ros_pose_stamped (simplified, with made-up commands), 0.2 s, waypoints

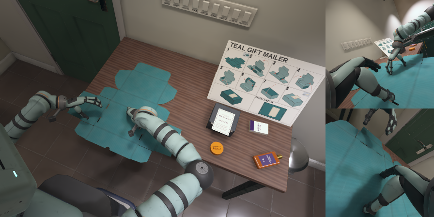R 530 -51 813, 2 2 -100, 51 86 3, 81, tips 13 -9 102, 18 88 105, 3 91 105. L 472 114 884, 6 -62 -78, -74 50 -45, 70, tips 12 2 105, 18 -81 106, 4 -81 106. Base. Camera 176 -320 1686, 46 17 -87, 37 -93 2
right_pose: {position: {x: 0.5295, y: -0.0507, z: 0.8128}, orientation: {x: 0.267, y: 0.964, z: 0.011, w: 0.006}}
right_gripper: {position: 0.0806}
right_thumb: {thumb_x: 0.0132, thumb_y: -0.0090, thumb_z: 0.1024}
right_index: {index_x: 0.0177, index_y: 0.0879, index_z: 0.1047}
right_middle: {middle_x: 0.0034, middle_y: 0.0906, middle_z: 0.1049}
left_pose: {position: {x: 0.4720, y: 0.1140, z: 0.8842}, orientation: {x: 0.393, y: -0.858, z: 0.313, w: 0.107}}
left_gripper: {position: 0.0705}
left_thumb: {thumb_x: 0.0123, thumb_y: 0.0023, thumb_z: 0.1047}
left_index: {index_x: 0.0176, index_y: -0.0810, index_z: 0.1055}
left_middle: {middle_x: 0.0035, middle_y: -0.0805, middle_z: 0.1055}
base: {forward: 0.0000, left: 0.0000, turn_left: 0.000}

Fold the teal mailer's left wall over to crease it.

right_pose: {position: {x: 0.5275, y: -0.0512, z: 0.8007}, orientation: {x: 0.262, y: 0.965, z: -0.001, w: -0.001}}
right_gripper: {position: 0.0709}
right_thumb: {thumb_x: 0.0095, thumb_y: -0.0058, thumb_z: 0.1034}
right_index: {index_x: 0.0178, index_y: 0.0890, index_z: 0.1043}
right_middle: {middle_x: 0.0064, middle_y: 0.0830, middle_z: 0.1070}
left_pose: {position: {x: 0.4722, y: 0.1248, z: 0.8827}, orientation: {x: 0.393, y: -0.858, z: 0.312, w: 0.107}}
left_gripper: {position: 0.0702}
left_thumb: {thumb_x: 0.0125, thumb_y: 0.0023, thumb_z: 0.1047}
left_index: {index_x: 0.0176, index_y: -0.0812, index_z: 0.1053}
left_middle: {middle_x: 0.0035, middle_y: -0.0807, middle_z: 0.1047}
base: {forward: -0.0001, left: 0.0000, turn_left: 0.000}
